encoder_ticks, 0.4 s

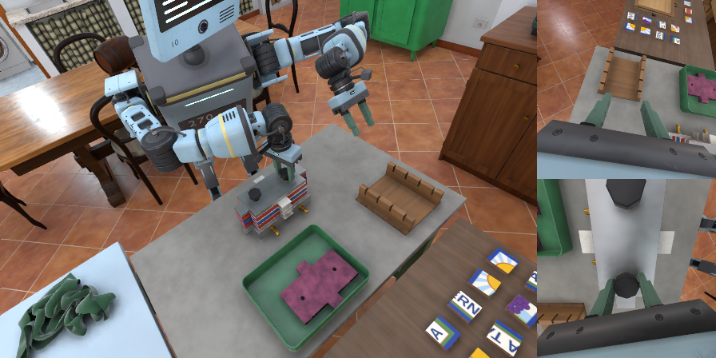R joints 121 -7 -88 74 93 -92 144, 469 119 135, 1 1 -100, -89 -46 -1, 39. L joints 150 76 -110 130 66 -79 -111, 499 376 227, 62 16 -76, 25 -97 0, 52. Torso joints 394. Base. Camera 1068 -92 810, -66 17 -73, 39 91 -14
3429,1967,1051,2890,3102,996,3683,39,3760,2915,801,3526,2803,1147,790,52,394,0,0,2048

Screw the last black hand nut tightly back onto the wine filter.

3433,1964,1046,2884,3111,995,3480,28,3760,2915,802,3527,2803,1147,790,52,394,0,0,2048
